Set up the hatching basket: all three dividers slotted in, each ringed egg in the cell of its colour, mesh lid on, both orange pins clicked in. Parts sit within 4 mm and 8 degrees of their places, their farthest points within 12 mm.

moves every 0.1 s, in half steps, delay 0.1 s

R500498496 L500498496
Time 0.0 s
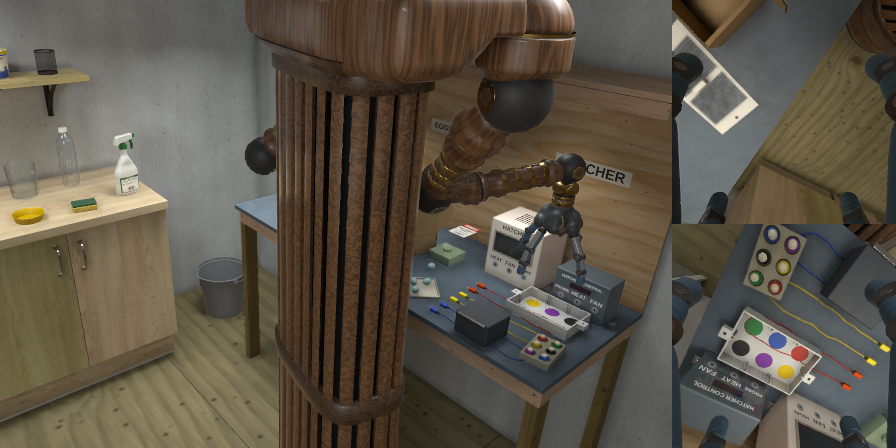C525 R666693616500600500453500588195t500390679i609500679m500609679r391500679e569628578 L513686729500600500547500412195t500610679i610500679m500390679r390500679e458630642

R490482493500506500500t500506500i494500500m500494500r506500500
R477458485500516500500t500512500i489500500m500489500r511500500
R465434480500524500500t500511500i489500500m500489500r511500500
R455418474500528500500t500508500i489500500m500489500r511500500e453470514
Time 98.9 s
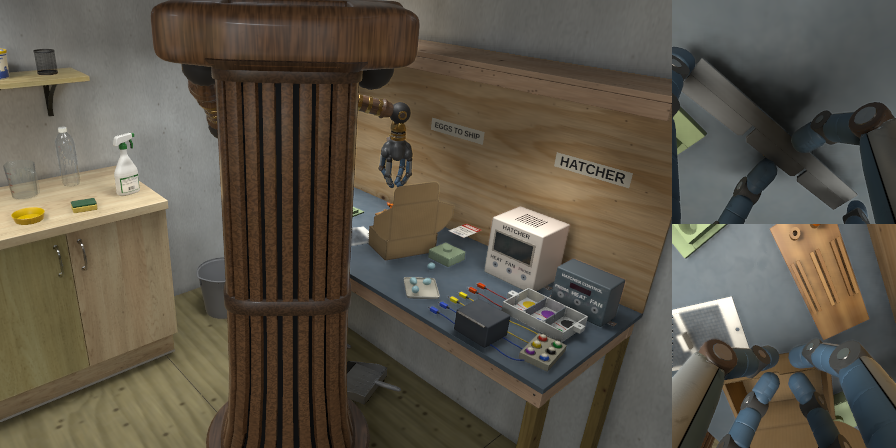C525 R569703793500600500584500446022t500479679i521500679m500521679r480500679e474602764 L477746823500600500443500418027t500523663i616500677m500477663r377500675e407639754

L500454498
L498442498e483478515
L500442496498498500500
L506446494490486499500
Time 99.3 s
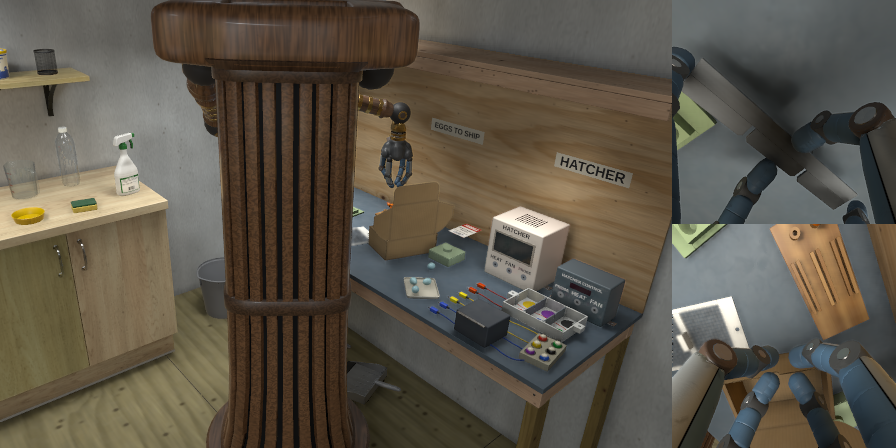C525 R569703793500600500584500446022t500479679i521500679m500521679r480500679e474602764 L477736823500600500443501418027t500523663i616500677m500477663r377500675e403636755

R498498498 L513456489480472495500
R488494501500506506500 L519464485474464493500
R476490505503514514500 L523470481474462495500
R468486508503518516500 L529478477474464495500
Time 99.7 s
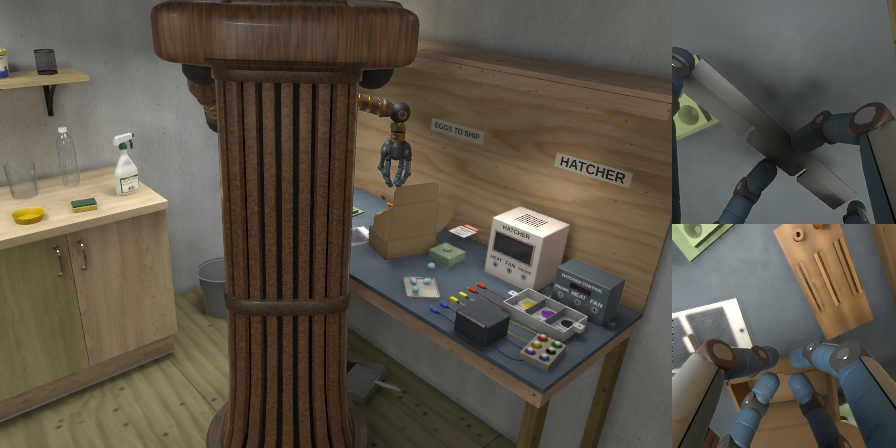C525 R567702794497600500582503443022t500479679i521500679m500521679r480500679e474601764 L481727821506599486462489408027t500523663i616500677m500477663r377500675e405634757

R466486506503518516500 L531482474474464493500
R464486506503518518500 L531488472476462493500
R464486506503518518500 L531490470476462495500e528498503
R466486508503518518500 L531494470474464493500
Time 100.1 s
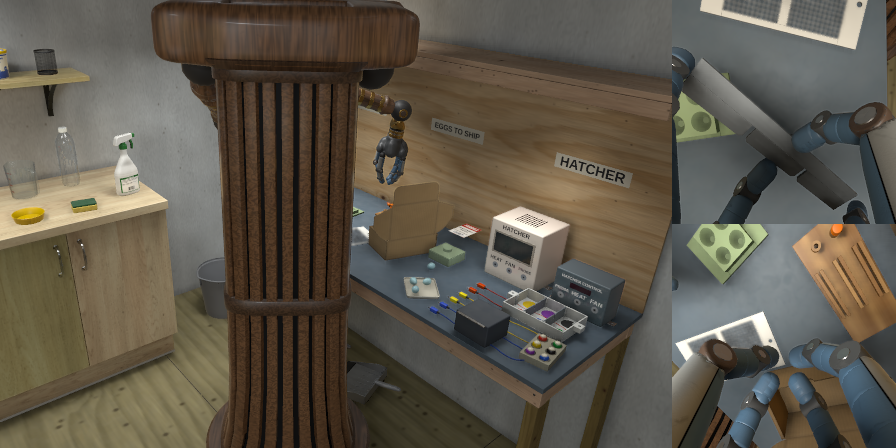C525 R559699796485599504573514433022t500479679i521500679m500521679r480500679e475594767 L488724815516594470488472405027t500523663i616500677m500477663r377500675e411634757

R466486508501518518500 L531494472476464493500
R464488508501518518500 L533494470476464493500
R464490506503518518500 L531492472476464493500
R464492508503518518500e515470513 L529494471474464493500
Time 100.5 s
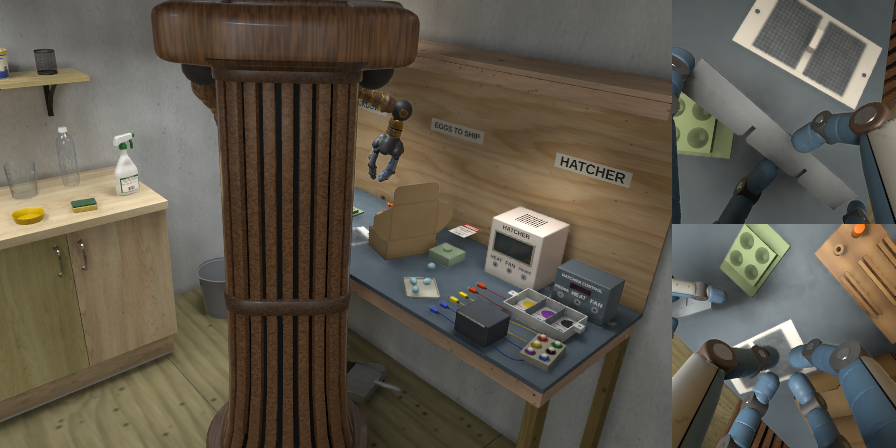C525 R551697798473596508560523424022t500479679i521500679m500521679r480500679e477588770 L496722809530586459512454412027t500523663i616500677m500477663r377500675e414636756

R464494508503518516500 L530496468474462493500
R464498508503518516500 L531494470476462493500
R464506508503518518500 L529494471476464493500
R468512508503518518500 L531494470476464493500
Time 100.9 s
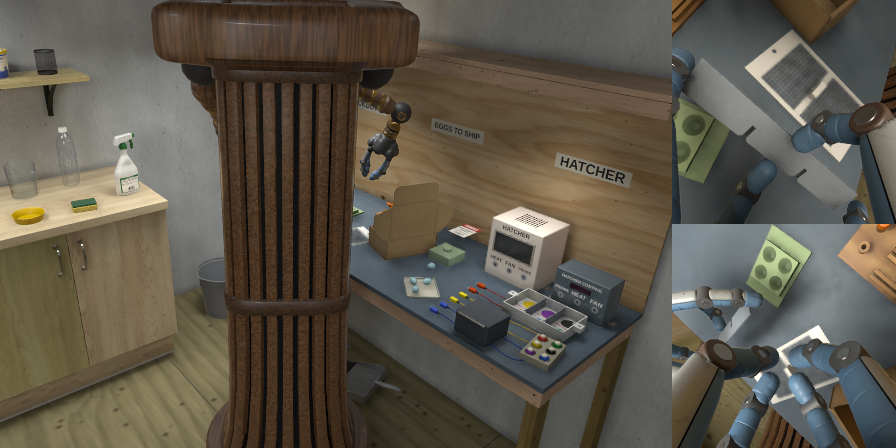C525 R543696800463592514546531417022t500479679i521500679m500521679r480500679e479582771 L504721803546576454533438429027t500523663i616500677m500477663r377500675e414642752

R472520509503518518500 L532496468476462493500e489530475
R476526507503518518500 L530494468474462493500
R480528507503518516500 L529494471474464493500
R480528507503518516500 L531496470476464493500
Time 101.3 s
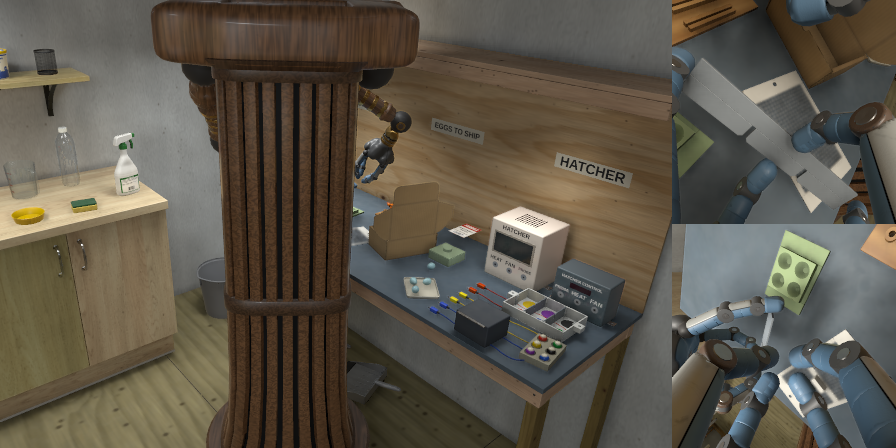C525 R537701803453586521529538412022t500479679i521500679m500521679r480500679e484582774 L511720797562565456547424454027t500523663i616500677m500477663r377500675e410649745

R482526505503516516500 L527494471480468493500
R490516500 L515494481488480495500
R498504498 L504498492
R498498498500500500500
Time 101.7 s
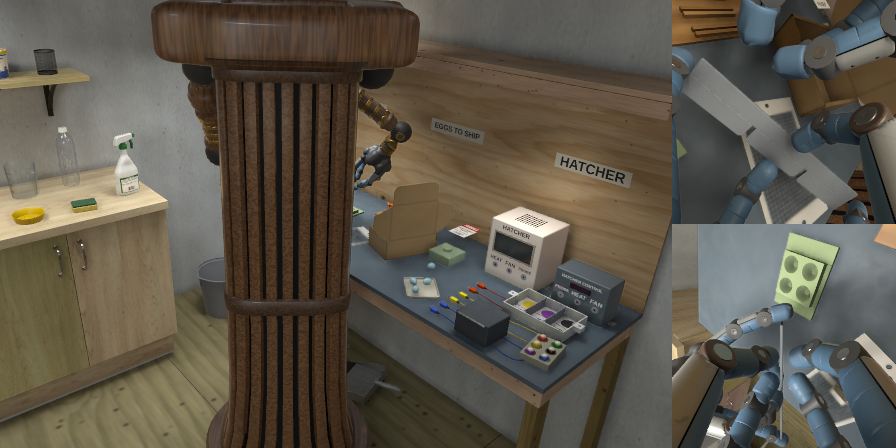C525 R534706804448581527518541410022t500479679i521500679m500521679r480500679e489584776 L516719793572557462551418474027t500523663i616500677m500477663r377500675e407657736

hold
L500498498
hold
hold
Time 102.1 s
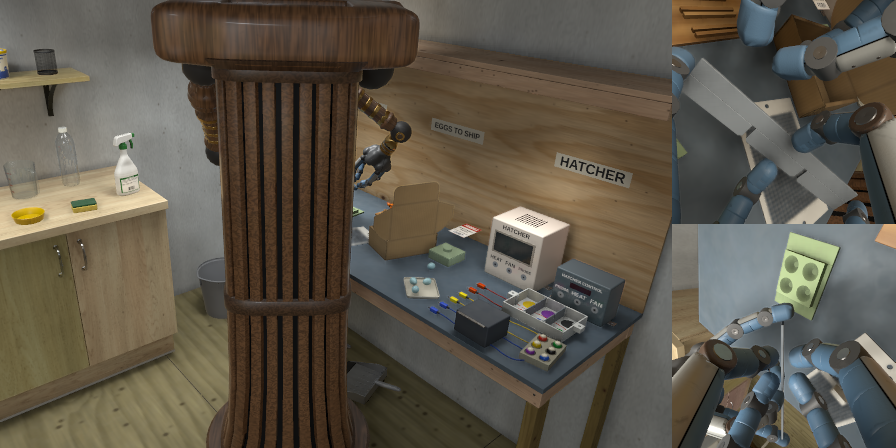C525 R534706805448581527518541410022t500479679i521500679m500521679r480500679e489584776 L517719793572557461551418473027t500523663i616500677m500477663r377500675e408657736

R498498496
hold
hold
hold
R492508500
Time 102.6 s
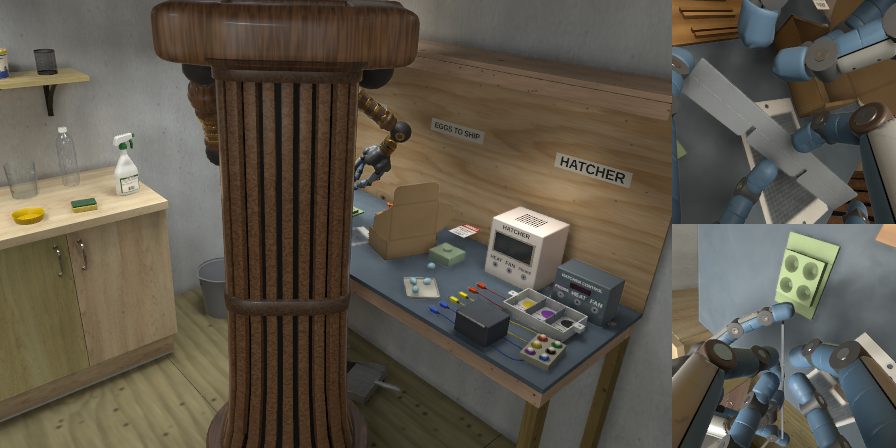C525 R534706804448581527518541410022t500479679i521500679m500521679r480500679e489584776 L517719793572557461551418473027t500523663i616500677m500477663r377500675e408657736

R484518503
R482524505
R482522505
R482522505e488524491
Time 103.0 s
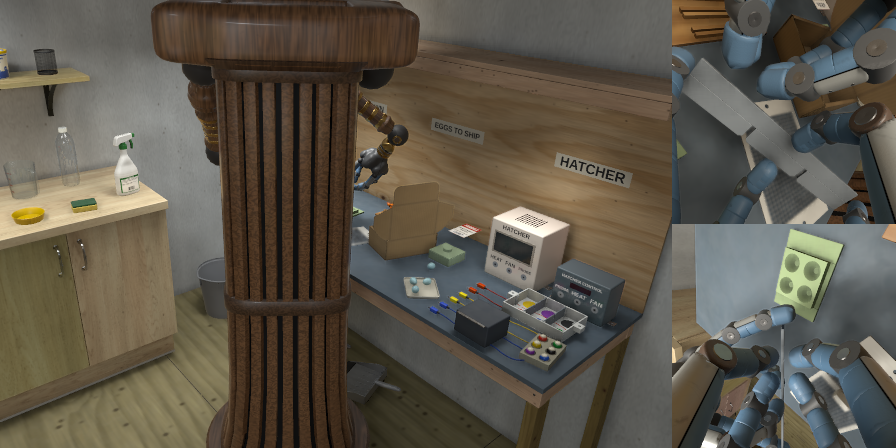C525 R531710806448581526518541410022t500479679i521500679m500521679r480500679e488586775 L517719793572557461551418473027t500523663i616500677m500477663r377500675e408657736

R484522507e477538483
R486520505e481534485
R486516505
R492510500502502500500
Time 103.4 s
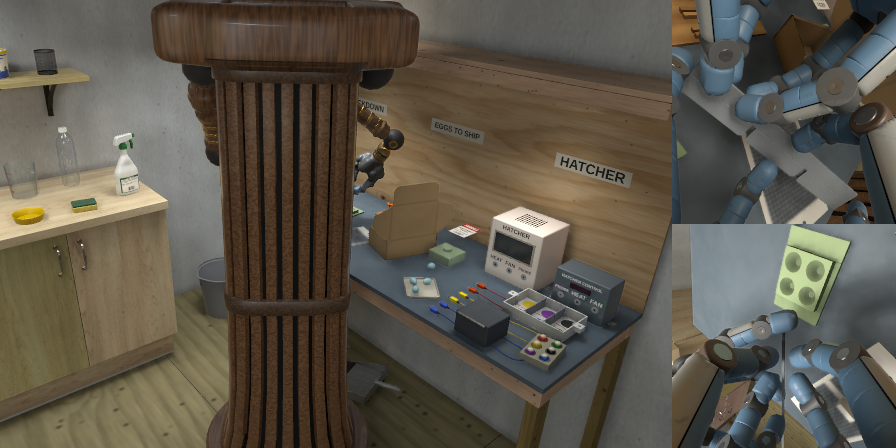C525 R528715807448581526518540410022t500479679i521500679m500521679r480500679e484592772 L517719793572557461551418473027t500523663i616500677m500477663r377500675e408658736

hold
hold
hold
Rt500503500i497500500m500497500r503500500
Rt500505500i495500500m500495500r505500500
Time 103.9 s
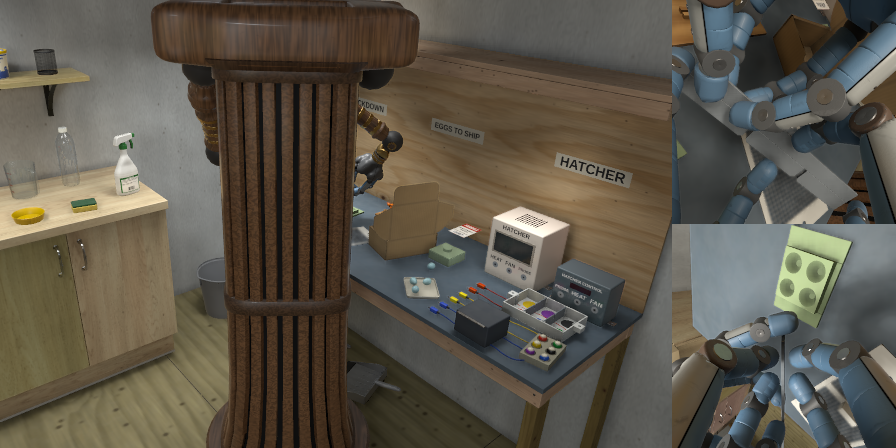C525 R527716807448581527517541410022t500479679i521500679m500521679r480500679e484593772 L517719793572557461551418473027t500523663i616500677m500477663r377500675e408658736

Rt500505500i495500500m500495500r505500500
Rt500506500i495500500m500494500r506500500
Rt500506500i495500500m500494500r506500500
Rt500506500i494500500m500494500r506500500
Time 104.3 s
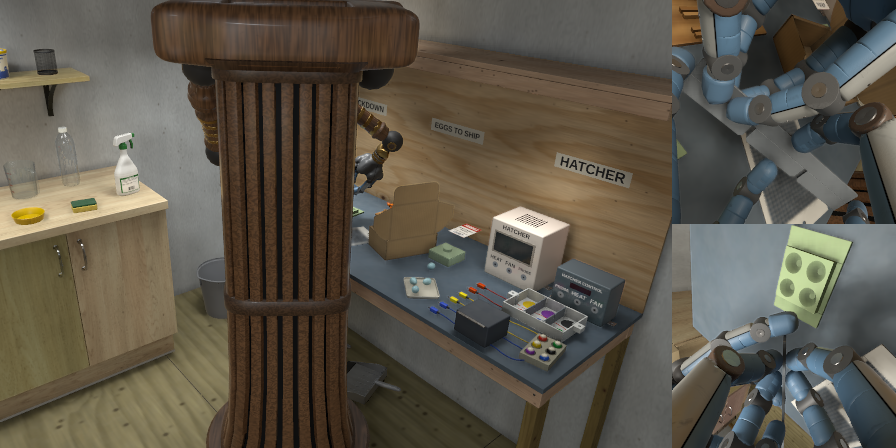C525 R527716807448581527517541410009t500486679i516500679m500515680r485500680e484593772 L517719793572557461551418473027t500523663i616500677m500476663r377500675e408658736

Rt500504497i494500496m500494496r506500496
Rt500510492i484500489m500484489r516500489
Rt500517488i476499482m499475482r524500482
Rt500518489i475499484m499475483r525501483
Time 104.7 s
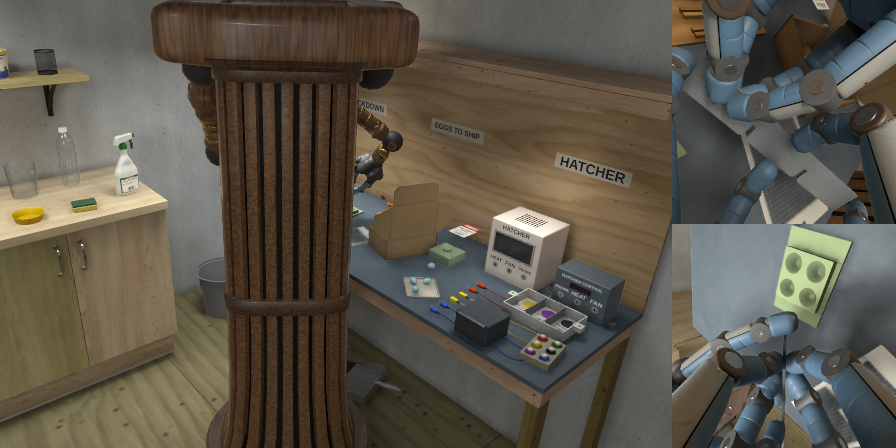C525 R527716807448581527517541410004t500488678i512501678m501512678r488499678e484593772 L517719793572557461551418473027t500523663i616500677m500477663r377500675e408658736

R500498498t500517490i477499485
hold
hold
Ri477498485
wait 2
Lt500497498m500504497r497500498
Lt500499500m500501500r499500500
Lt500501500m500499500
Lt500502500m500498500
Lt500503500m500497500
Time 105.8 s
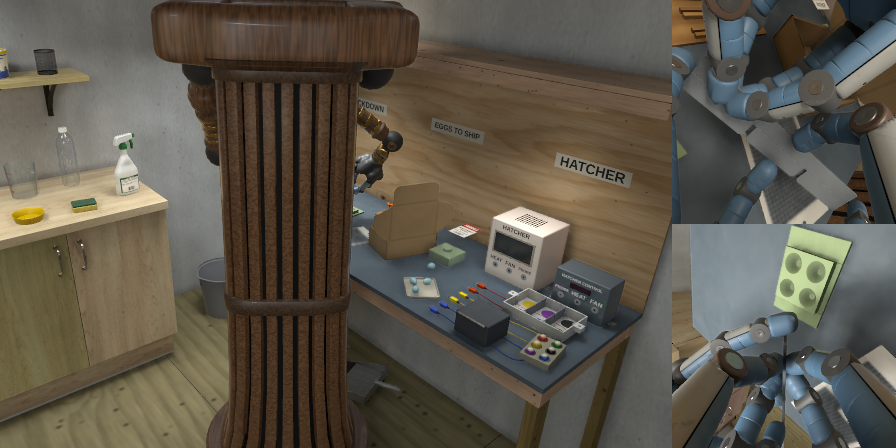C525 R527716807448581527517541410003t500489678i512501678m501512678r489500678e484593772 L517719793572557461551418473028t500524663i616500677m500476663r377500675e408658736

Lt500503500i502500499m500496500r499500499
Lt500507500i515500492m500492500r488500492
Ri477497485m498476484 Li517500491
Li517500490r488500492
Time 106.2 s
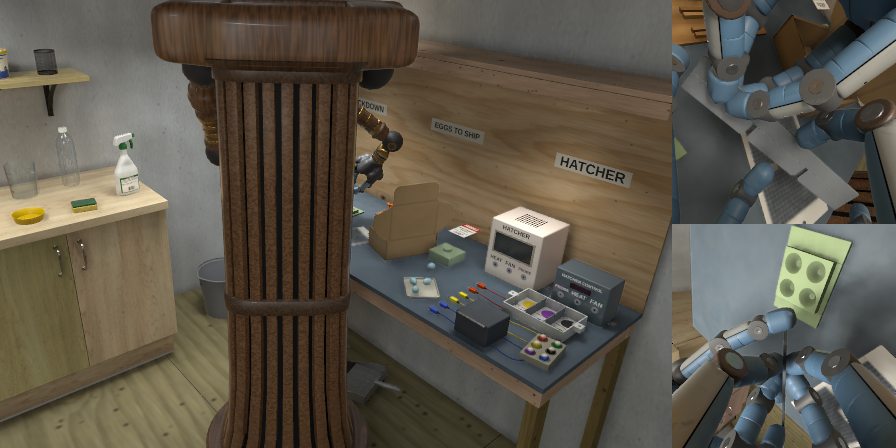C525 R527716807448581527517541410003t500489678i512501678m501512678r489500678e484593772 L517719793572557461551418473040t500530663i624500673m500470663r370500670e408658736

Li515500489r492500494
Li512500490
Li509500493r495500496
Li505500496r495500495
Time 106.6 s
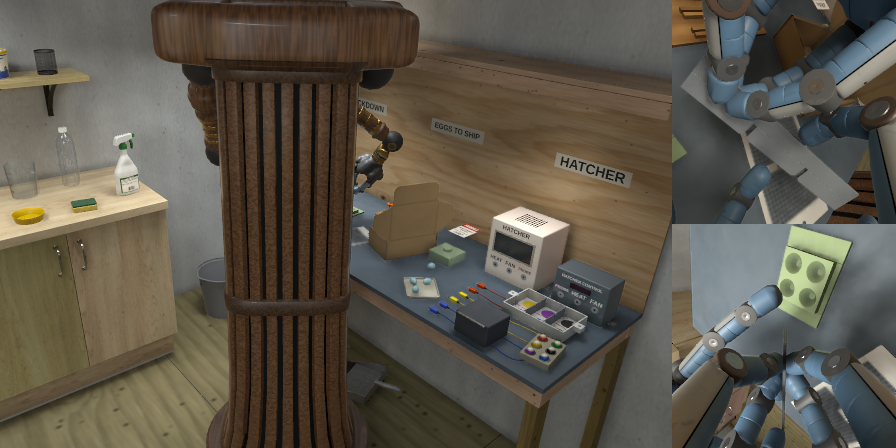C525 R527716807448581527517541410003t500489678i512501678m501512678r489500678e484593772 L517719793572557461551418473046t500532663i642500660m500467663r361500663e408658736

Lr495500495
Lr495500496
Li503500497r497500497
Rt500516489i477496485r523502484 Lr497500497
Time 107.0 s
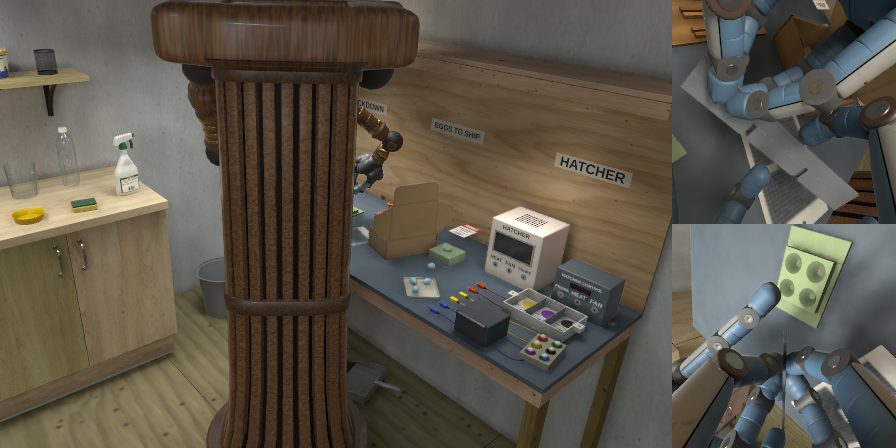C525 R527716807448581527517541410003t500489678i512501678m501512678r489500678e484593772 L517719793572557461551418473046t500532663i643500661m500467663r359500662e408658736

Lr495500496
hold
L490492497
L476484499r495500496
